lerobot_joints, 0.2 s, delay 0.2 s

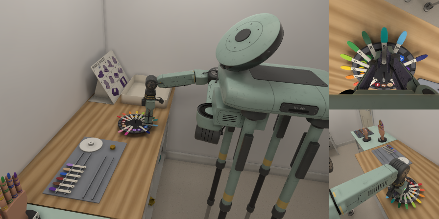R joints 102 110 -93 113 -72 77 170, 557 -312 54, 4 1 -100, -32 95 0, 11. Torso joints 617. Base. Camera 358 928 853, 7 -86 -50, -99 -12 7
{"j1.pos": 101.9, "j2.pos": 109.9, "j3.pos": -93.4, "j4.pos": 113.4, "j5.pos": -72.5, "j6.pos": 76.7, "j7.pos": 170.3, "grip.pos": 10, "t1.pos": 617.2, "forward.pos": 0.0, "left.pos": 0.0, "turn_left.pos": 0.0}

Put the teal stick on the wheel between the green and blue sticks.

{"j1.pos": 101.9, "j2.pos": 109.7, "j3.pos": -93.7, "j4.pos": 113.5, "j5.pos": -72.7, "j6.pos": 76.5, "j7.pos": 170.4, "grip.pos": 7, "t1.pos": 617.2, "forward.pos": -0.1, "left.pos": -0.2, "turn_left.pos": 0.0}
